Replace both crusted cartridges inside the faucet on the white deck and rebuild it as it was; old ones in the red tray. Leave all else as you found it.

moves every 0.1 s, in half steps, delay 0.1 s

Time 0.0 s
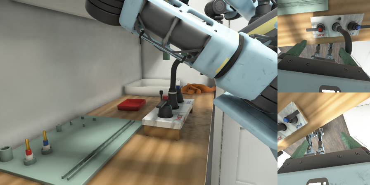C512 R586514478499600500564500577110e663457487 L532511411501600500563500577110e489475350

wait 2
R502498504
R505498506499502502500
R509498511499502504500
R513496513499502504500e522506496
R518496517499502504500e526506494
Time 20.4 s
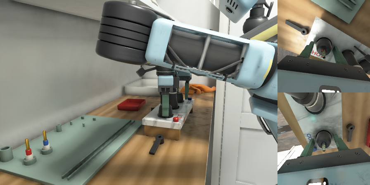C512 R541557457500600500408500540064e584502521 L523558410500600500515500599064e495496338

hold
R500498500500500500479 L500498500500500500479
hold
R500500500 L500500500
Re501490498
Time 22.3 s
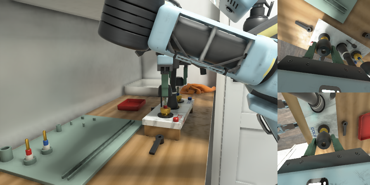C512 R543536461500600500408500540048e589492522 L520536407500600500515500599048e498487333

R534516564 L445514443e501526431
R530550559 L446548441e500542432
R523574547e546540532 L451570447e500548440
R518586537e538542526 L453580451e502548443
R516586530e530546520 L456582455
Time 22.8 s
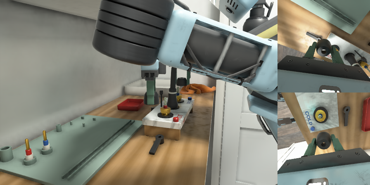C512 R550547474500600500408500540048e603501531 L507547394500600500515500599048e499498316

R511576520e518538512 L465580462
R504564508 L475574473
R501558503 L486566485
R500554500 L495556497
R502550501 L500550500e495514504
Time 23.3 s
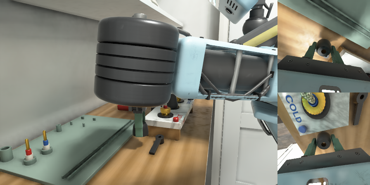C512 R552566478500600500408500540048e605510533 L500567386500600500515500599048e499509309

R501542498 L500542500
R501524498 L500522500500500500500
R500508500499500502516 L500508500500500500516
hold
R500500500500500500500
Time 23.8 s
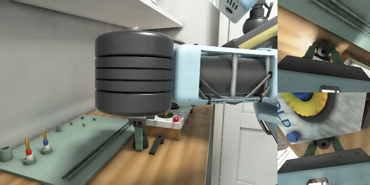C512 R552573478500600500408500540064e605513533 L500574386500600500515500599064e499510310

hold
hold
hold
R500470500 L502476501
R498438499500506500500 L502452501500502500500
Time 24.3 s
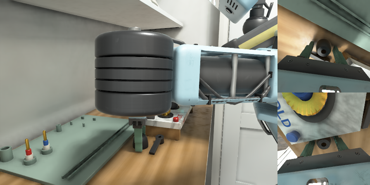C512 R552573478500600500408500540064e605512533 L500574386500600500515500599064e499510310

R497418493500530500500e497454493 L505428506500514500500e501484498
R493416488500558500500 L514422512498532499500e501464513
R490424483500578500500 L523426523498554499500e497454525
R491440482500588500497 L527438531500568500500
R489448480501592498500 L530444535500576500500
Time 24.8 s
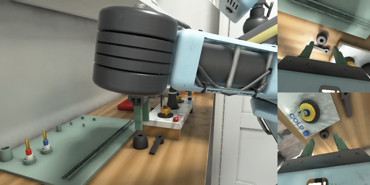C512 R550552475500600500435500576064e603500531 L504555390500600500543500590064e499501314

R489454478500592500496e482462483 L532448534498578499495
R486456474502592501500e482456480 L534450535498578499500
R486464471500592500496e477462477 L536458536500576500491
R482472466500592500500e472464474 L536466539500578500500
R480478462500592500496e471462471 L538474540498578499495
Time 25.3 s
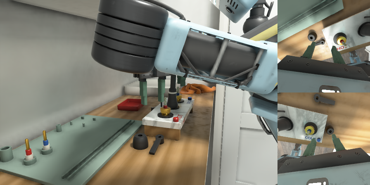C512 R547541468500600500515500599053e597490525 L513542400500600500592500539054e497496326

R478484458502590501500e468464469 L539482541498574499500
R479492459502584501497e469468467 L538490540500566500497
R484498467500566500500 L529496532500548500500
R488500475499546502500 L521500522500532500500
R495498487499522502500 L509500511500516500500
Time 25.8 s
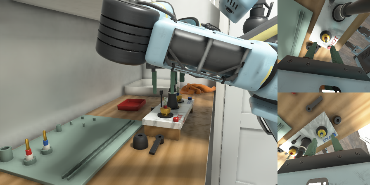C512 R542538458501600500576499565046e590483517 L522539409500600500599500483046e496495338

R498500496
L500500500
R500500500500500500500
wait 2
R500522500 L500522500e498506496
R502544501 L500544500e495516497
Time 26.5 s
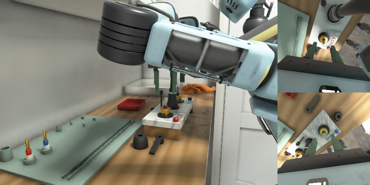C512 R541538457500600500580500560046e589483517 L523539410500600500598500478046e495495339

R502556501 L500556500e492528497
R500556500 L500556500e493530500
R500550500 L502552501e495526504
R500542500 L499542502
R502526501 L500526500
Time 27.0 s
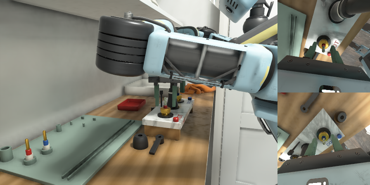C512 R541553457500600500580500560046e587489519 L523554410500600499598500479046e494502339

L500508500
R500500500
R498500499500500500476 L500500500500502500476
L500500500
R500500500
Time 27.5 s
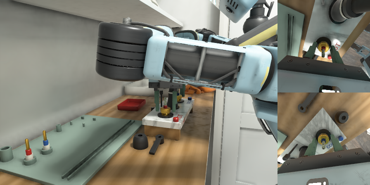C512 R541555457500600500580500560035e586490519 L523555410500600500597500478035e494503339

hold
hold
hold
R500500500500478500500 L502500501500478500500
R500500500500454500500 L502500501500454500500
R500500500500428500500e498510503 L502498501502426501500e502486497
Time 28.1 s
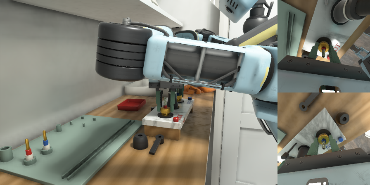C512 R542555457500600500565500576034e586491519 L523555410500600499600500500034e494503339

R500500500498408499500 L503498499502404501500
R500500500498398499500 L503498499502392501500e503480495
R498498499498398499500e498512503 L503498499502392501500
R498498499497398501500 L503498499502392501500
R498498499497396501500 L503498499502392501500
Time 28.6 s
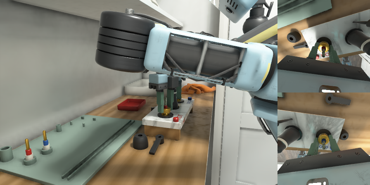C512 R542554457500600501478500598034e585495520 L523555410500600500557501582034e495498339

R498498499497398501500 L503498499502394501500e504484501
R498498499497396501500e499516504 L503498499503390499500
R499498497498398499500 L502498501503392499500
R499498497498408499510 L502498501503402499510e505480496
R499500497498460499508 L502498501503456499508
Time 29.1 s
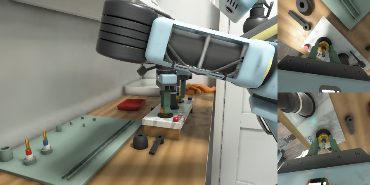C512 R541554457500600501413500549042e585499521 L523555410500600499474500597041e496494339

R500500500500522500500 L502500501500520500500
R500500500500568500500e502484497 L500500500500568500500
R500500500500594500500 L500500500500594500500
R500500500500606500500 L500500500498604499500
R502500501500608500500e504482498 L500500500498606499500e497518501
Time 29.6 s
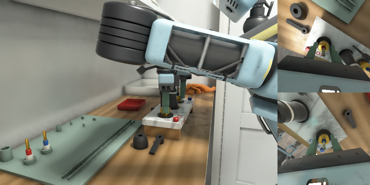C512 R541554457500600500465500594042e585497520 L523555410500600500541500591042e495497339

R500500500500608500500 L500500500500608500500
R501500498502606501500 L500500500500608500500e497514501
R500500500502606501500 L500502500497606501500
R500500500500606500500e505480496 L500500500497606501500
R500500500500606500500 L500500500498606499500
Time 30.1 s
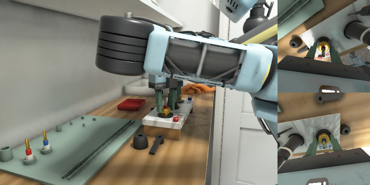C512 R541554457500600500558500581042e586492519 L523555410500600500599500516042e494501339

R500500500502596501484 L500500500500596500484e499510502
R500500500500542500500 L500500500500544500500
R500500500500480500500 L500500500500480500500
R500500500500432500500e498510503 L502500501500430500500
R500500500500406500500 L502500501502404501500
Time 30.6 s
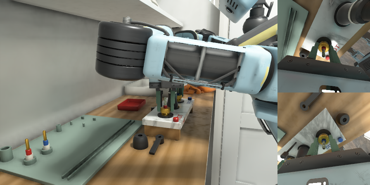C512 R541554457500600501564499577034e586491519 L523555410500600500600500509034e494502339

R500500500498394499500e498516506 L502500501502394501500e504482498
R500500500498392499490 L503500499503394499500
R500500500498394499500 L503500499503394499500e505480496
R501500498498394499500 L503500499501392498500
R501500498498392499500e498514503 L503500499501392498500
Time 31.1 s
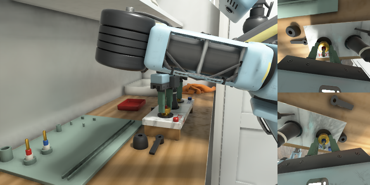C512 R542554457500600501472499596034e585496520 L523555410499600500548501588034e495497339

R499500497498392499500 L502500501503392499500
R499500497498394499500 L502500501503392499500e506482499
R499500497497404498510 L502500501503404499510
R501500498497458498508 L502500501503458499508
R500500500498520499500e501494498 L502500501500520500500
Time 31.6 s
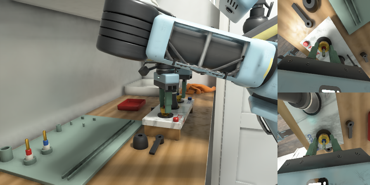C512 R542554457500600500412500547044e584500521 L523555410500600500471500596043e496494338

R500500500500568500500 L500500500500568500500
R500500500502596501500 L500500500500596500500e497512501
R500500500502606501500 L500500500500606500500
R500500500500606500500e505478496 L500498500500606500500
R500500500500606500500 L500500500498606499500
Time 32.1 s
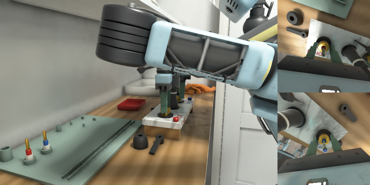C512 R541554457500600500474500597042e585496520 L523555410500600500550500586042e495498338

R500498500500606500500 L500500500497606501500e497514505
R500500500500608500500 L500502500497608501500
R500500500502606501500 L500500500500606500500e499510502
R500500500502606501500 L500500500498606499500
R500500500502600501500e505480496 L500500500498600499500
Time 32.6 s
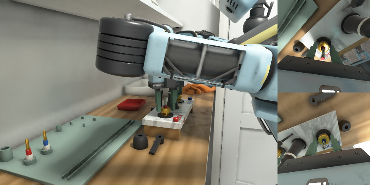C512 R541554457500600500566500575042e586491519 L523555410500600500600500506042e494502339

R500500500500564500500 L500500500500564500500
R500500500500524500500 L500500500
L500500500500504500500
hold
hold
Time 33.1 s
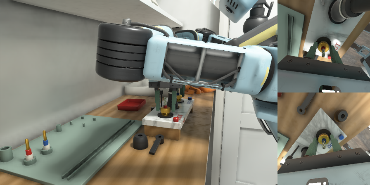C512 R541554457500600500584500554042e586489518 L523555411500600500597500477042e494503339

R500500500500480500484 L500500500500478500484
R500500500500454500500 L500500500500452500500
R500500500498426499500e499512504 L500500500500426500500e502486501
R500500500498404499500 L501500498500406500500
R500500500497396501500 L501500498502396501500e504482498
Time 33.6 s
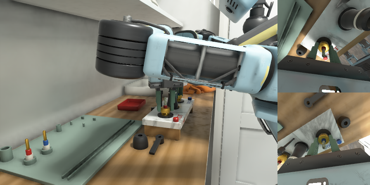C512 R542554457501600500539500592034e586492519 L523555411500600500593500537034e494501339

R500500500499392502500 L503500499502392501500
R498500499500392500500e498516503 L503500499500392500500e501482498
R498500499498394499500 L503500499501394498500
R498500499498394499500 L503500499503392499500e506482499
R498500499498394499500e498514503 L503500499503392499500
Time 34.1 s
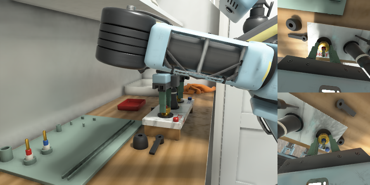C512 R542554458500600501454500589034e585497520 L523555410499600500530501595034e495497339

R499500497498392499500 L504500501503392499500
R499500497498404499510 L504500501503406499510
R499500497497458501508 L504500501501458498508
R499500497498520499500e503494499 L502500501501520498500e499498497
R500500500500568500500 L500500500500568500500
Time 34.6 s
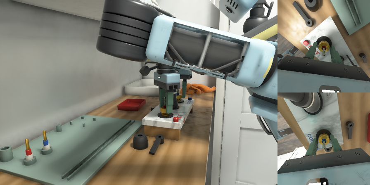C512 R541554457500600500416500554042e585499521 L523555410500600500478500598044e496494339

R500500500500596500500 L498500499500596500500
R500500500500604500500e504482498 L500500500498604499500e496516499
R500500500500608500500 L499500502498608499500
R500500500502606501500 L500500500500606500500
R500500500502608501500e505480496 L500500500500608500500e494516501
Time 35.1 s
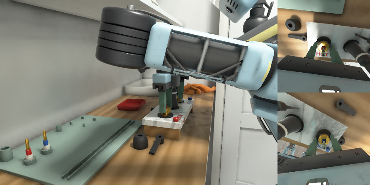C512 R541554457500600500493500600042e585495520 L523555411500600500566500575042e494499339

R500500500500608500500 L500500500499608502500
R500500500500606500500 L500500500499606502500
R502500501500606500500e505480496 L500502500498606499500e500514500
R500500500502594501484 L500500500498594499484
R500500500502540501500 L500500500500540500500
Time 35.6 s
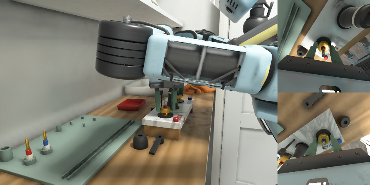C512 R541554457500600500578500562038e586490519 L523555410500600500599500489037e494503339

R500500500500478500500 L500500500500478500500
R500500500498432499500 L502500501500432500500
R500500500498406499500e498514503 L502500501500406500500e503482499
R500500500498396499500 L502500501502394501500
R500500500498394499500 L502500501502392501490
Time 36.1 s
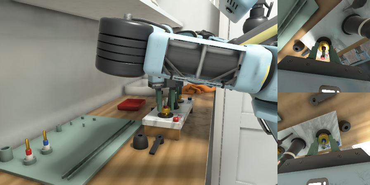C512 R542554457500600501521499598034e586493520 L523555410500600500584500555034e494500339

R500500500498392499500e497518505 L502500501502392501500e504482498
R500500500497392501500 L502500501503394499500
R499500497497392501500 L502500501503394499500e506480499
R499500497498392499500 L502500501501392498500
R499500497498394499500e498514503 L502500501503394499500
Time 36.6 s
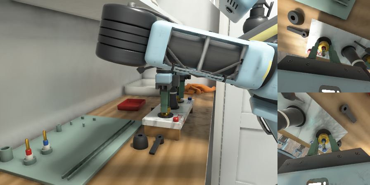C512 R542554457500600501436499577034e585498521 L523555410500600499510501600034e495496339

R499500497498406499510 L502500501503404499510
R501500498498458499508 L502500501503458499508
R501500498498520499500 L502500501503520499500e501498498
R500500500500568500500 L500500500500568500500
R500500500500594500500e506480499 L500500500500594500500
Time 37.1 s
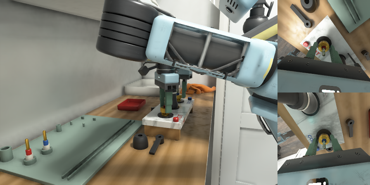C512 R542554457500600501425500566042e585499521 L523555410500600500494500600042e496495338

R500500500500604500500 L500500500498604499500
R500498500500606500500 L498500499497606501500
R500500500500608500500 L500500500500608500500e497514501
R500500500502606501500e503480495 L500500500500606500500
R500500500502608501500 L500500500498608499500
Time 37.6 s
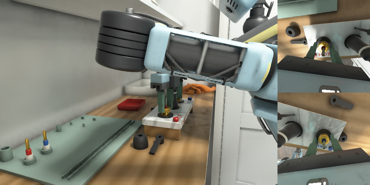C512 R542554457500600500523499597042e586494520 L523555410500600500585500553042e494499338

R500500500502608501500e505478496 L500500500497608501500
R500502500500606500500 L500500500500606500500
R500500500500598500500 L500500500500598500500e499510502
R500500500500562500500 L500500500500562500500
R500500500500524500500 L500500500499524502500
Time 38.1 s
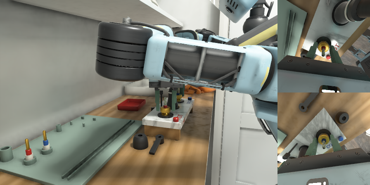C512 R541554457500600500584500555042e586490519 L523555410500600500598500480042e494503339

R500500500
hold
R500500500500496500484 L500500500500496500484
R500500500500478500500 L500500500501478498500
R500500500500454500500 L500500500501454498500
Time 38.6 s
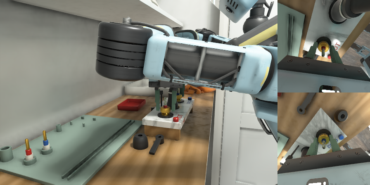C512 R541554457501600500581500558034e586490519 L523555411500600500599500484034e494503339

R500500500500426500500e501508506 L501500498500426500500
R500500500499406502500 L501500498500406500500e503486499
R500500500500394500500 L503500499500394500500
R500500500498392499490 L503500499500392500500e504478498
R500500500498392499500 L503500499502392501500
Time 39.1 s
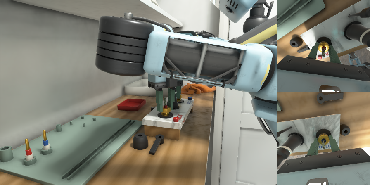C512 R542554457500600500511500599034e586494520 L523555410500600500578500562034e494499339

R498500499498392499500e496514502 L503500499503392499500
R498500499498394499500 L503500499501394498500
R499500497498394499500 L503500499501394498500e504484498
R499498497497392501500 L503500499503392499500
R499498497498404499510 L504500501503404499510e506482499
